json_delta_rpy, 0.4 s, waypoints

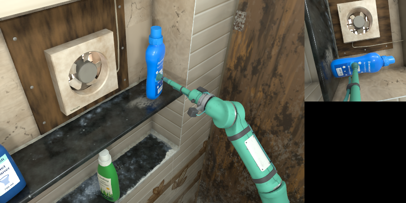R 511 408 482, 71 70 3, -2 -2 100, 0. Camera -314 456 1009, 78 -2 -62, -3 -100 1

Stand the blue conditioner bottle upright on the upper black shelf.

{"arm": {"position": {"x": -0.1, "y": -0.1, "z": -7.3}, "rotation": {"roll": 0.0, "pitch": -0.5, "yaw": 0.0}}}
